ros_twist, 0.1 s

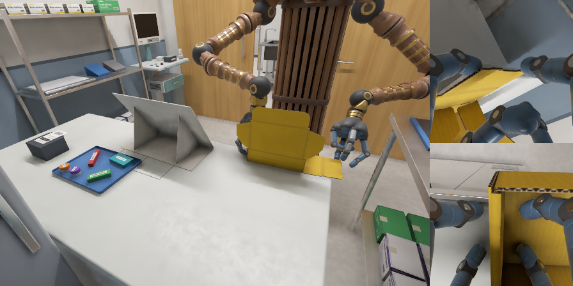R 651 -88 22, 0 -4 -100, 66 75 -3, 66, tips 0 -43 179, 43 0 179, 0 43 178, -43 0 179. L 601 254 32, 76 -12 -64, 2 99 -16, 0, tips 0 45 178, 45 0 179, 0 26 113, -45 0 179. Base. Camera 1442 142 549, -76 -40 -52, -45 89 -4

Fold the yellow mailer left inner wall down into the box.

right_twist: {linear: {x: 0.000, y: 0.000, z: 0.000}, angular: {x: 0.00, y: 0.00, z: 0.00}}
right_gripper: {position: 0.086}
right_thumb: {thumb_x: 0.000, thumb_y: 0.000, thumb_z: 0.000}
right_index: {index_x: 0.000, index_y: 0.000, index_z: 0.000}
right_middle: {middle_x: 0.000, middle_y: 0.000, middle_z: 0.000}
right_ring: {ring_x: 0.000, ring_y: 0.000, ring_z: 0.000}
left_twist: {linear: {x: 0.020, y: -0.036, z: 0.150}, angular: {x: -0.03, y: 0.04, z: 0.00}}
left_gripper: {position: 0.000}
left_thumb: {thumb_x: 0.000, thumb_y: 0.000, thumb_z: 0.000}
left_index: {index_x: 0.000, index_y: 0.000, index_z: 0.000}
left_middle: {middle_x: 0.000, middle_y: 0.000, middle_z: 0.000}
left_ring: {ring_x: 0.000, ring_y: 0.000, ring_z: 0.000}
cmd_vel: {linear: {x: 0.000, y: 0.000}, angular: {z: 0.00}}
